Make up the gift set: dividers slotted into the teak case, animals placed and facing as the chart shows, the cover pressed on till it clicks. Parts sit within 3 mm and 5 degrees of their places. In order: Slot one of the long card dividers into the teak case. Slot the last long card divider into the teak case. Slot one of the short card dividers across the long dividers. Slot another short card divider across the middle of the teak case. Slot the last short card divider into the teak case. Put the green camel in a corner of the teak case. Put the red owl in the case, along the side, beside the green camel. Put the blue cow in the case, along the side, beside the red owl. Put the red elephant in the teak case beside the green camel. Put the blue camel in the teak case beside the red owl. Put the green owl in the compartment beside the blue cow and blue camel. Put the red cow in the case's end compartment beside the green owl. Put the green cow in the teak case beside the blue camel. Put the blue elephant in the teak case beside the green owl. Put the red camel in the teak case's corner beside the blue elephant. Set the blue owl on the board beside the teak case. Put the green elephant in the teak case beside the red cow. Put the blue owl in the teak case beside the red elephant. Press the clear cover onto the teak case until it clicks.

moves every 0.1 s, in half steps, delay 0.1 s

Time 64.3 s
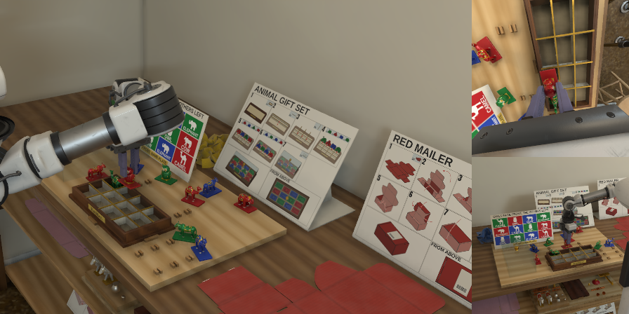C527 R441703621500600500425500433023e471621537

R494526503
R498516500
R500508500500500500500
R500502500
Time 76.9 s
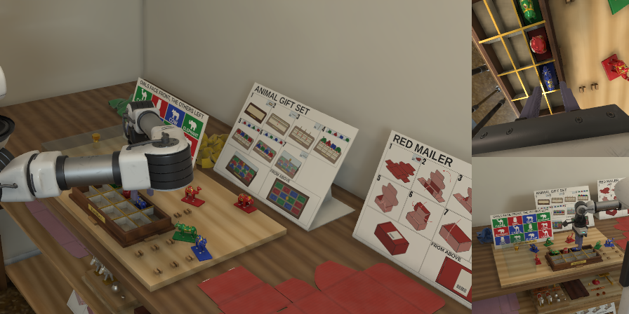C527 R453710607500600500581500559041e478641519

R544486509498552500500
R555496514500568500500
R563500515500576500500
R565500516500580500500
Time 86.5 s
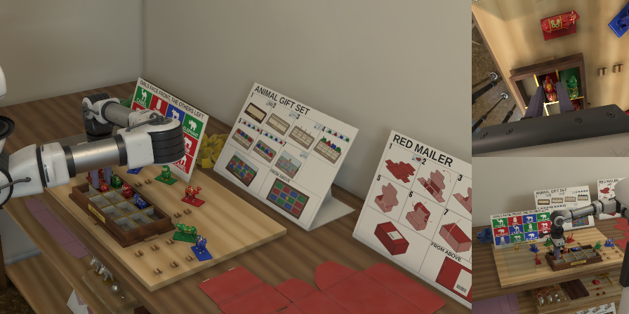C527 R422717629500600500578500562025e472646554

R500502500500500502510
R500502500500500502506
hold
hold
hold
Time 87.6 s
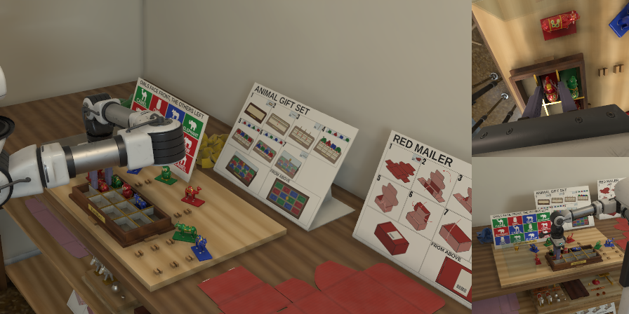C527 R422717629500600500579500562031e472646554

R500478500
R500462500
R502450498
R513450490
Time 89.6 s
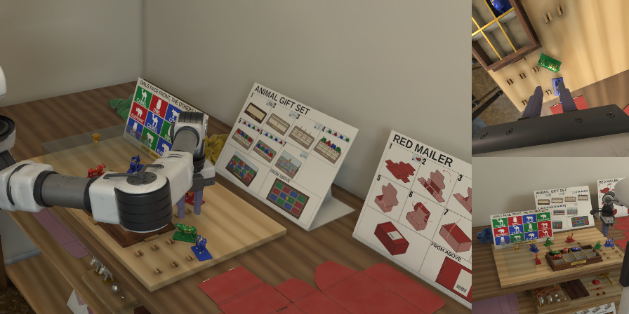C527 R487704573500600500590500544031e471643484

R523530480
R509528493
R502520498
R500510500
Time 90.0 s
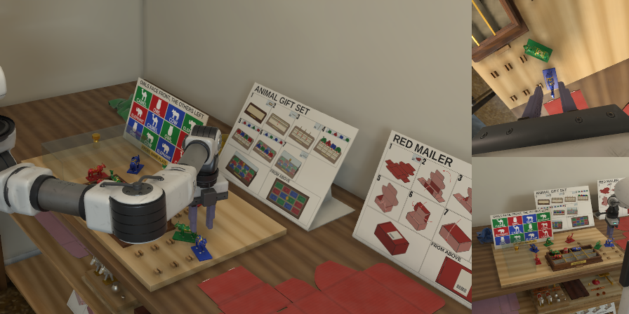C527 R494709568500600500591500543031e469646480

R500502500500502500500
hold
hold
R498508502500502500500
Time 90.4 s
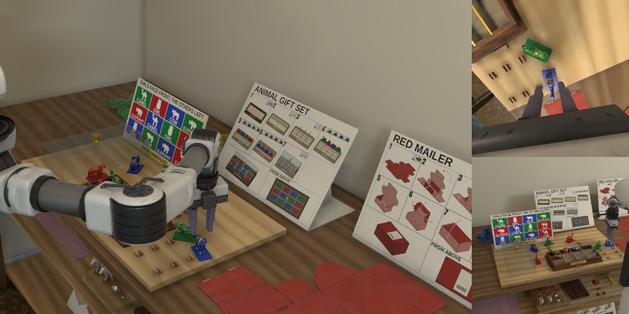C527 R494711568500600500591500542031e469647480

R498518502500504500500
R498530502
R500536502
R500532500
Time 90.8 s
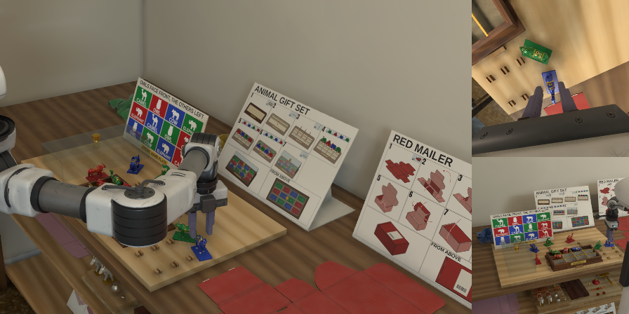C527 R493714568500600500592500540031e470648481

R500522500
R500510500
hold
hold
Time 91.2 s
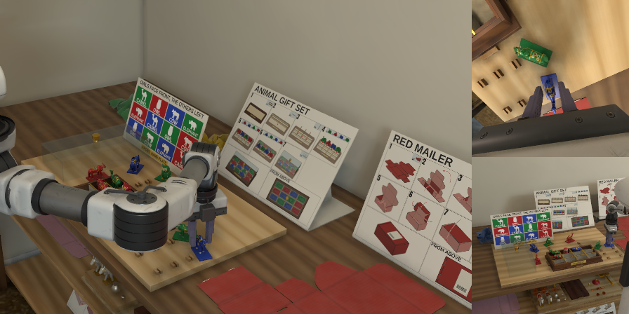C527 R494719569500600500592500540031e470651481

R500500500500500500469
hold
hold
hold
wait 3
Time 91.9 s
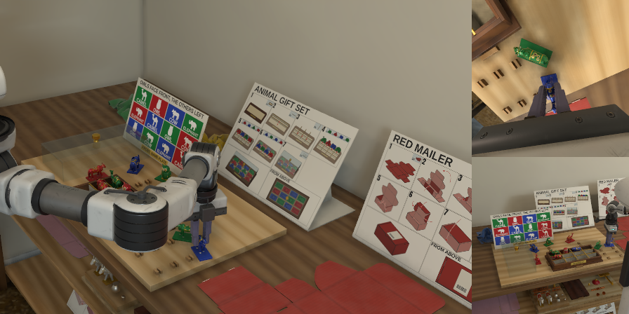C527 R494719569500600500592500540016e470651481

hold
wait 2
R500490500
R500478500
R500460500
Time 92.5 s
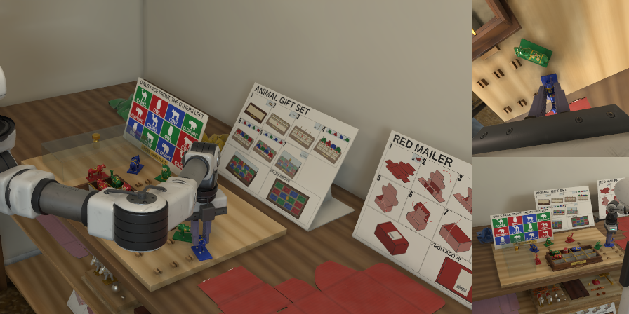C527 R493719569500600500592500540016e470650481

R500444500
R498438500500504500500
R495444505500510500500
R484462513498524500500
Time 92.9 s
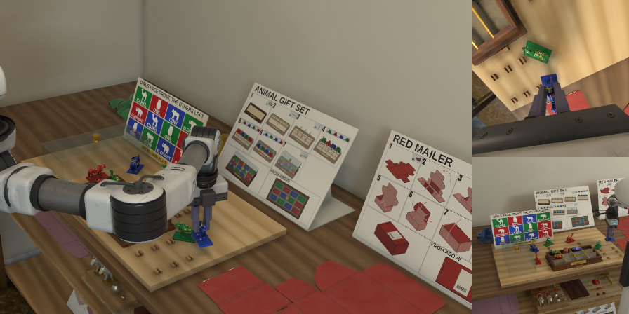C527 R493708569500600501592500539016e469645481

R471478523498538500500
R458490533500556500500
R450496540500572500500
R444500543500580500500
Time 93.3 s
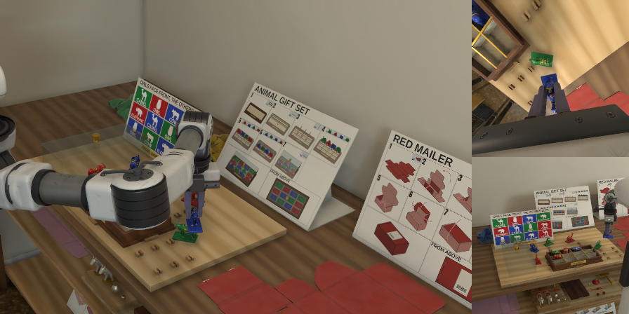C527 R487702573500600500599500512016e470640484

R442500543500582500500
R442500543500582500500
R440500544500582502500
R442500543500582502500
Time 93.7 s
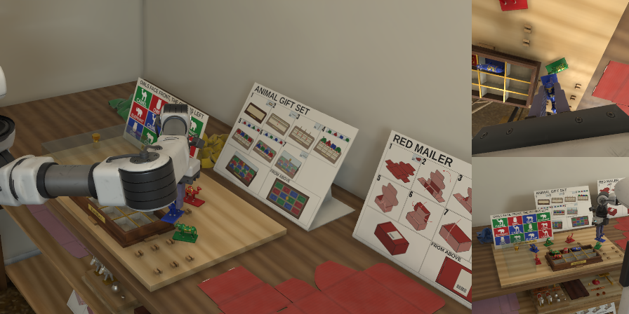C527 R475702583500600500588500453016e472636492

R442500545500582500500e508482551
R442498545500582500500e508484549
R442498543500582500500
R442500543500582500500
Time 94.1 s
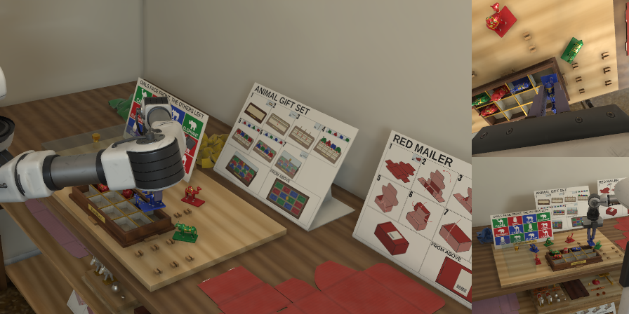C527 R462702592500600500545500411016e474632503

R442500543500582500500
R442500543500582500500
R442498545500582500500
R442500543500582502500
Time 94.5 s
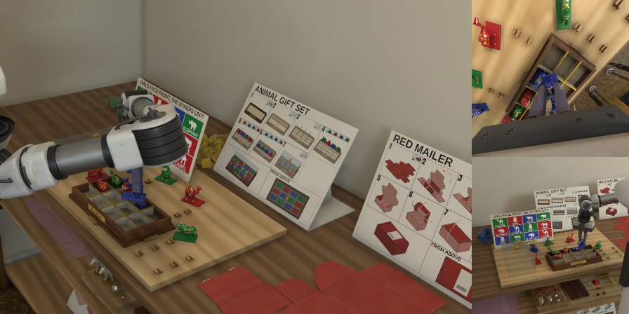C527 R449702602500600500485500401016e474626516

R446500543500578502500
R455506535500568500500
R462512528500554500500
R476522518500534500500
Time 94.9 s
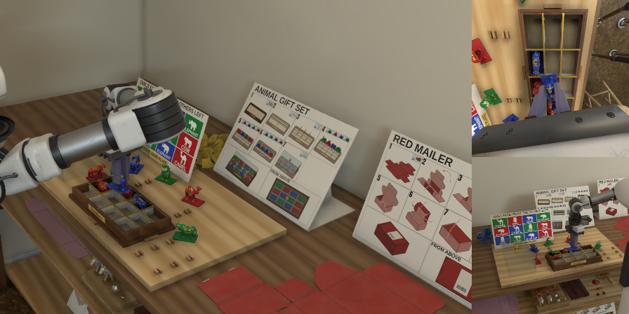C527 R438703611500600500434500425016e472621530

R487530510500518500500
R494526503e498500512
R498516500e497492505
Re498494500
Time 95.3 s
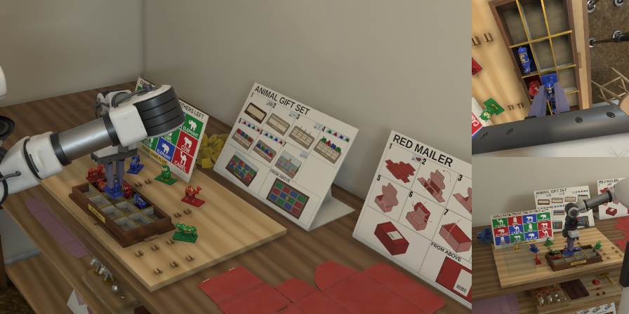C527 R434708614500600500422500438016e471621536

R502502500
hold
R500500500
hold
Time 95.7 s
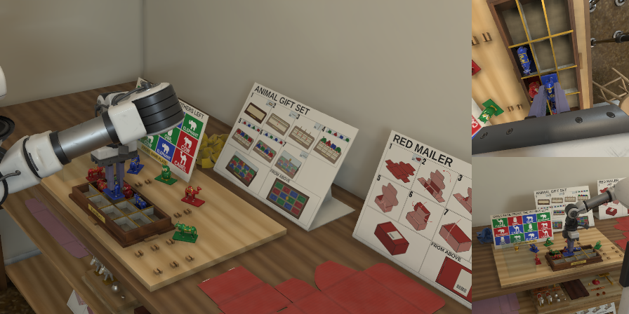C527 R434709614500600500422500438016e471620536

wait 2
R500504500
R500508500e497494505
R498510502e495490507
R500512500e495492507
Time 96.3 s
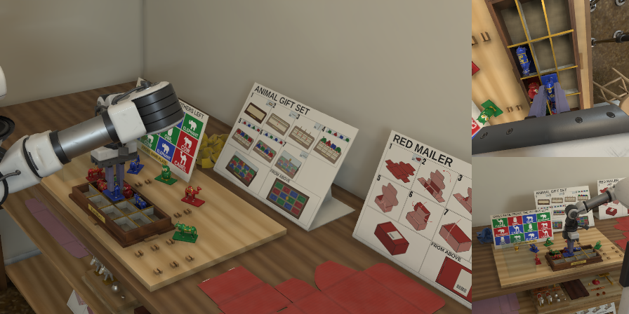C527 R434710614500600500422500438016e470620536

R500516500e495492507
R500518500e494492511
R500520500e493490509
R500518500e493490509
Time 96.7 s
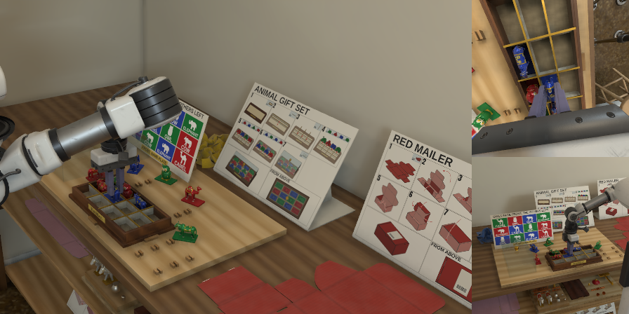C527 R434713614500600500422500437016e469618538

R500514500e495492509
R500510500e497494507
Re498496502
hold
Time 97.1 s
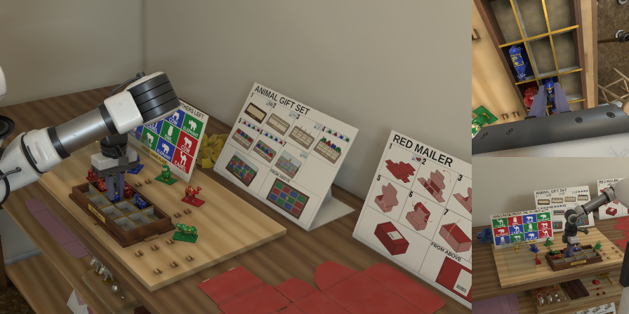C527 R434717614500600500422500437016e468617540

hold
R500500500500502500510
R500500500500502500507
R500500500500500500500
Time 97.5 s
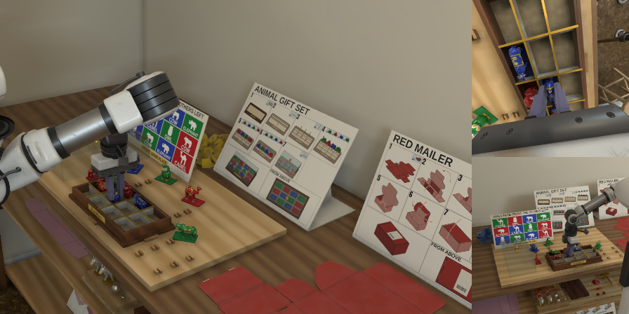C527 R434717614500600500421500438016e468616540

hold
hold
hold
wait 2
R500492500e503504493
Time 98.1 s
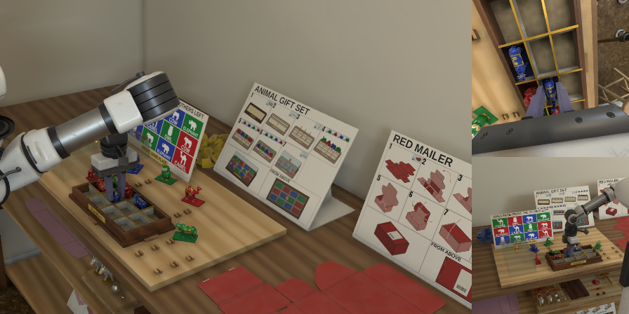C527 R434717614500600500422500438023e468616540

R500480500500500500516e506508487
R500462500e513516478
R500450502e516524475
R508450513500496500500e516528483
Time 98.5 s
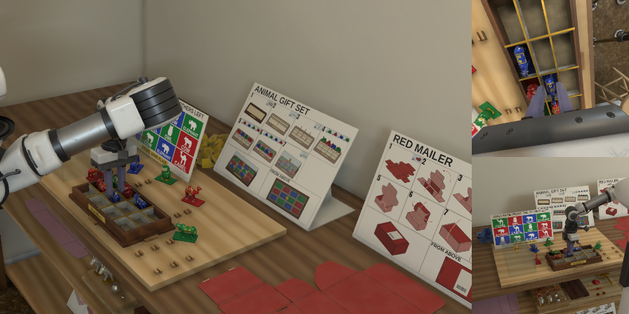C527 R434711614500600500422500438023e469618538

R521460529500492500500e508520501
R536478551500488500500
R548494574500484500500
R560500590500480500500
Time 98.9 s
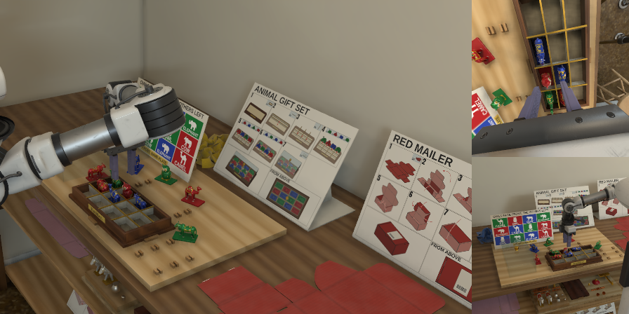C527 R440703622500600500426500432039e471623538

R568500599500478498500
R570502601500476498500
R568502599502476498500
R560506586502480498500
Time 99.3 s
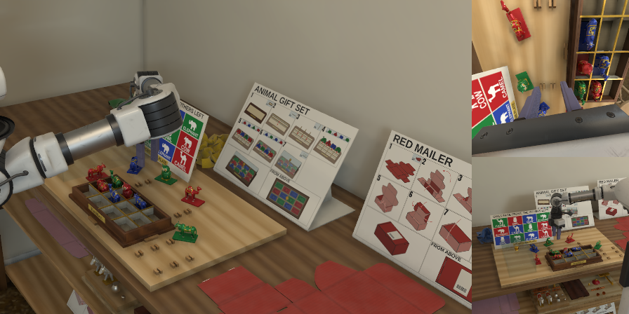C527 R454703643499600499439499421039e469630553

R547512570502484498500
R532524548502490500500
R518532528502494500500
R508530511
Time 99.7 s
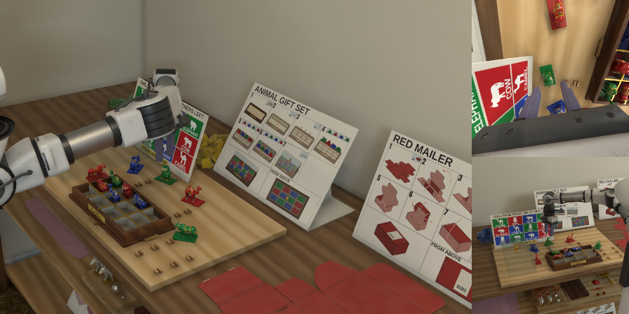C527 R463707656499600500447499415039e465637565

R501518504
R500508500
hold
hold
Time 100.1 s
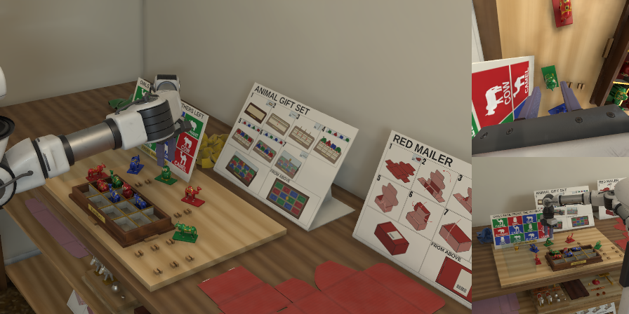C527 R463710657500600500448500415039e464640567

hold
R498506498500502500500
R498516498
R498526498500502500500
R498532500
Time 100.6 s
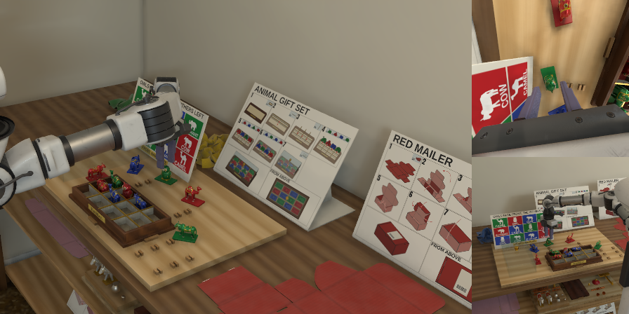C527 R463713657500600500447500415039e465640567

R500528500
R500518500
R500508500
hold
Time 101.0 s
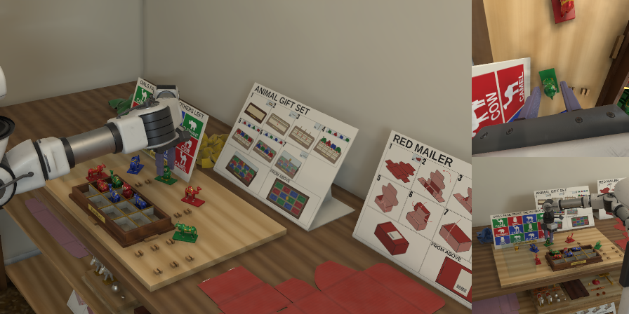C527 R463718657500600500446500416039e465643567

hold
R500500500500500500461
hold
hold
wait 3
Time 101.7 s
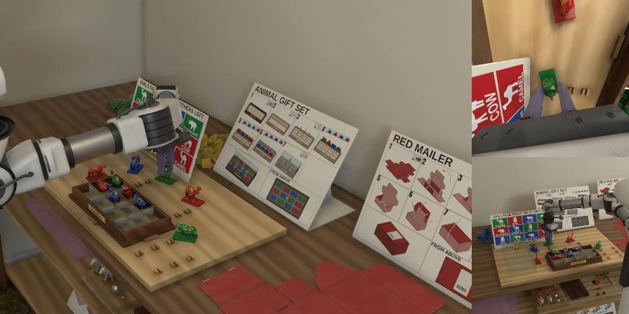C527 R463718657500600500446500416024e465643567

hold
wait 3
R500492500
R500478500
R500456500
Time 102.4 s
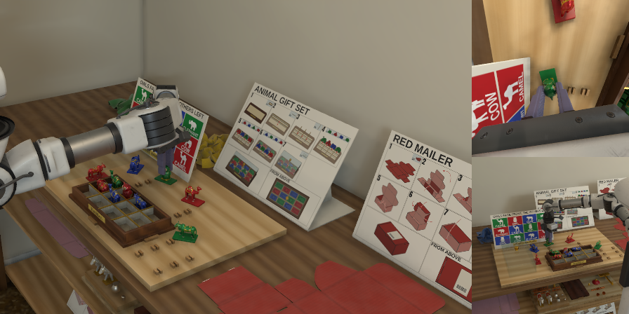C527 R463717657500600500446500416023e465643567

R500440500
R500428498
R499428496
R493442481500504500500
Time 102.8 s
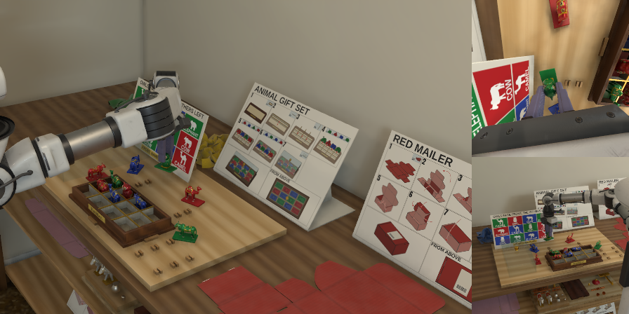C527 R463706657500600500446500416023e464637566

R486462460498508500500
R475480431498512500500
R465492406500516500500e530472419
R459498391500520500500
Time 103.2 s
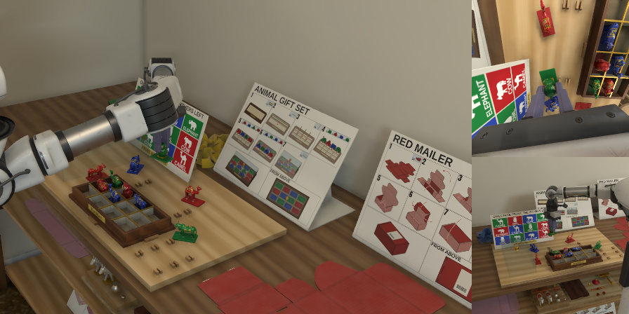C527 R460696648500600500442500419023e467629558

R456500383500520502500
R453500380498520502500
R454500382498522502500e517498400
R460504395498520502500e517512410
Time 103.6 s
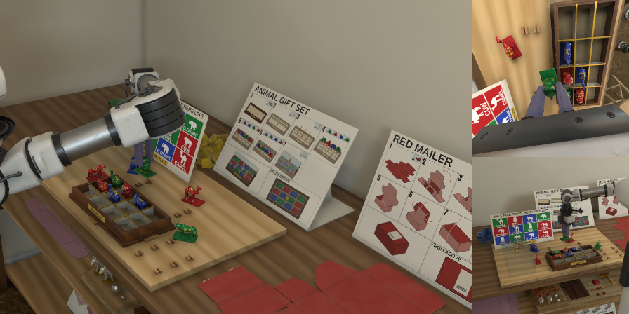C527 R451696623501600501431501428023e471622536

R466510412498516502500e507504428
R476520439498510502500
R484532464500506500500
R494540485
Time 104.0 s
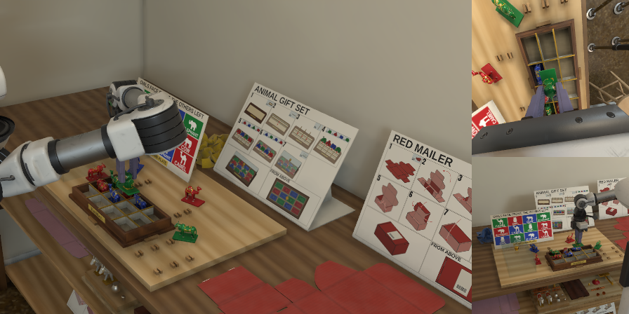C527 R443699604500600500423500437023e473623520

R497540496
R500530500
R500518500
R500508500
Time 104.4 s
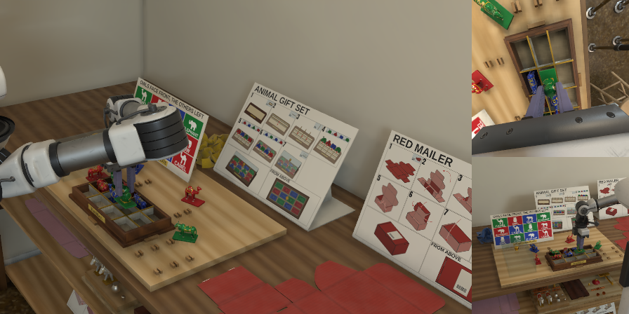C527 R443707602500600500422500438023e474626520

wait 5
R500500500
hold
hold
R502504502
R502508502
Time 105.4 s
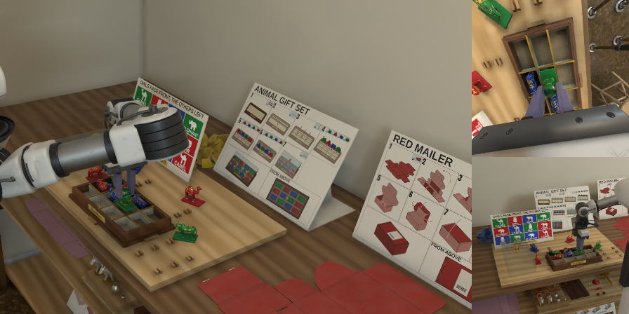C527 R443708602500600500422500438023e474626520

R502510502
R500510500
R500514500
R500518500
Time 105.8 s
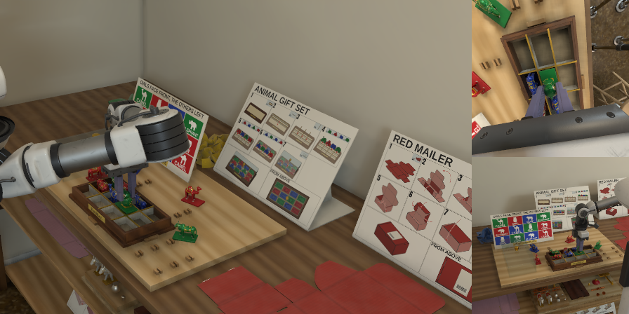C527 R443710602500600500422500438023e475627521

R500520500
R500520500
R498514500
R500510500
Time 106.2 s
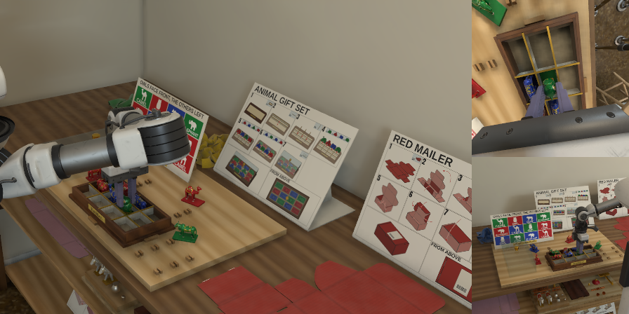C527 R443715602500600500422500438023e475630521

hold
hold
hold
R500500500500500502510
R500500500500500502507
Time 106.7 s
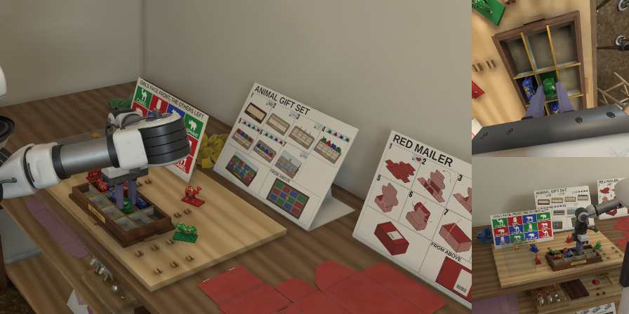C527 R443716602501600500422501438023e476630522

hold
hold
hold
hold
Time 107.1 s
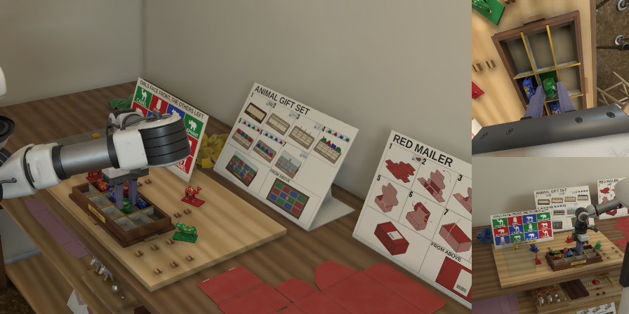C527 R443716602500600500422500438030e476631521

hold
hold
R500490500
R500478500500500500495
R500462500
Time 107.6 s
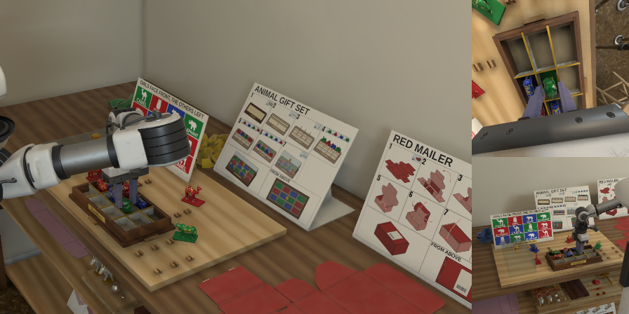C527 R443714602500600500422500438030e476630521

R499448504500498498500
R490452516500486498500
R481466531500472500500
R468482554502454500500
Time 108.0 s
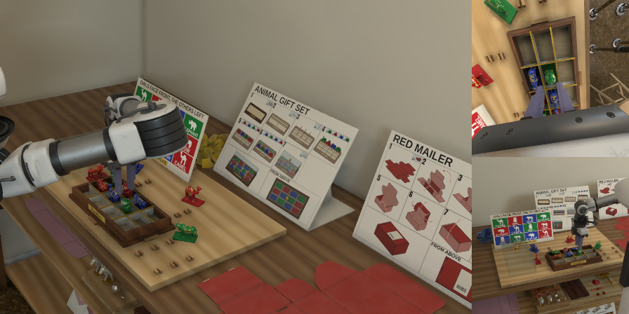C527 R442705604501600500425501434025e474625521

R457494573504436497500
R449498587504424497500
R443500592504420497500e489530597
R440502594506418499500
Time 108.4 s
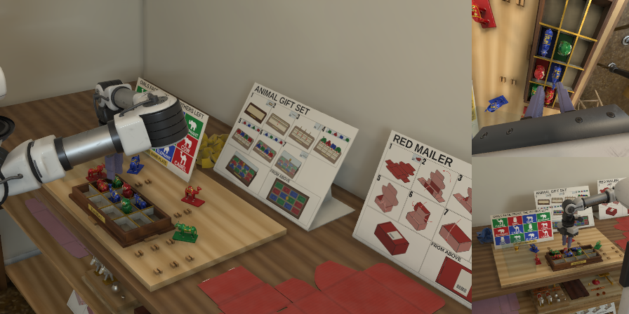C527 R432703621501600503468503405025e473628537

R440500594506416499500
R442500594506418499500
R443502590506420501500
R451506576504432501500
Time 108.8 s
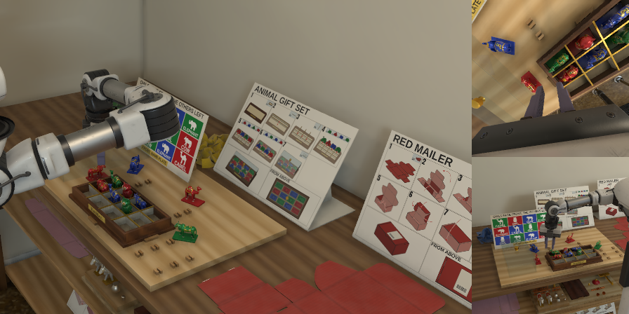C527 R418703641498600506529506404025e468634558

R463514560504446501500
R476526538504466501500
R487534520502482502500
R497528509
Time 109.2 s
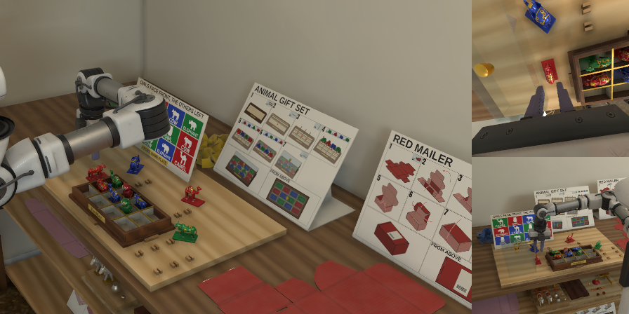C527 R411707653495600507560508421025e462640571

R500520502
R500510498
hold
R500500500
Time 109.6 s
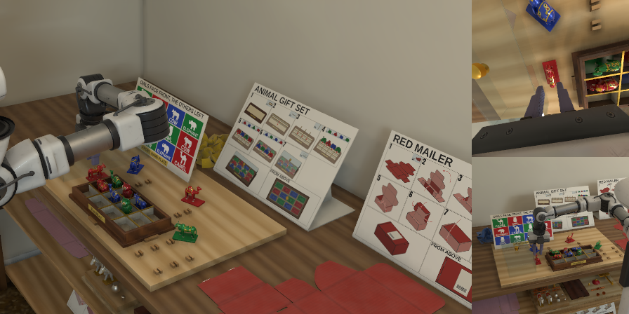C527 R411711653494600507561509421025e461643572

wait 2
R500508500
R500516498500502500500
R500528498
R500536500
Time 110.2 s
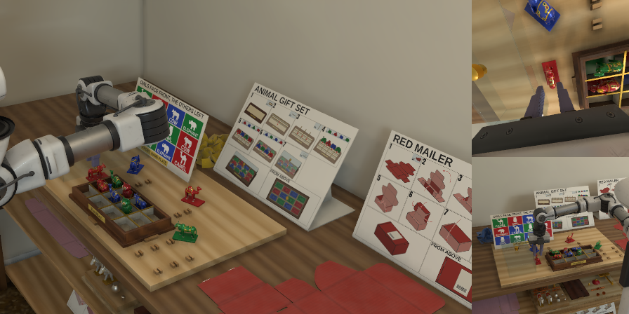C527 R411712653494600507561509421025e461643572

R500532500
R500522500
hold
hold
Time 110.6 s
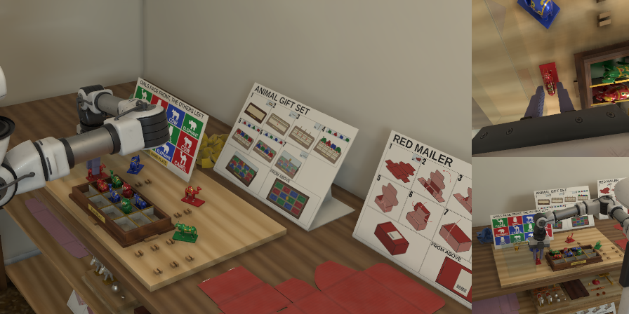C527 R411719653494600507561509421025e461647573

R500500500500500500475
hold
hold
hold
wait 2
